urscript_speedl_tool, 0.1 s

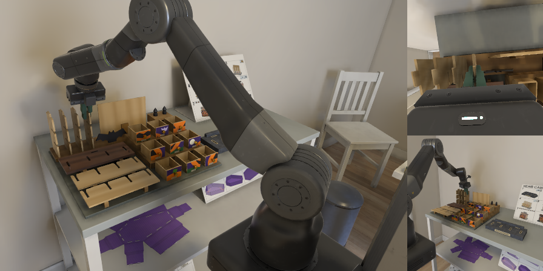R -385 406 904, -21 94 27, 79 0 62, 5. Base. Camera 547, 3 45 89, 100 -7 0

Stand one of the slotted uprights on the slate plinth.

speedl(in_tool([0.000, 0.000, 0.000, 0.00, 0.00, 0.00]), a=5)
rq_move(255)
set_base([0.000, 0.000, 0.00])
